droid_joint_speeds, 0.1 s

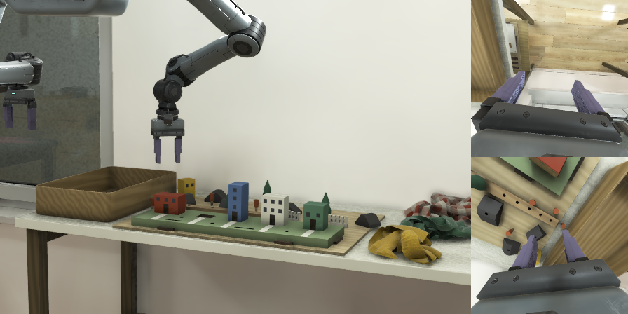R joints 47 35 -93 102 -67 -40 110, 300 -138 166, 0 0 -100, -64 77 0, 50. L joints -14 15 7 110 66 -108 -75, 300 420 239, 0 0 -100, 11 99 0, 94. Torso joints 702. Base. Camera -1746 -1240 517, 91 39 -15, 40 -92 1

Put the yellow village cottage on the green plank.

[-0.03, -0.13, 0.20, -0.35, -0.03, 0.08, 0.44, 0.46, -0.01, 0.00, 0.00, 0.00, 0.00, 0.00, 0.00, 0.00, 0.000, 0.000, 0.000, 0.00]
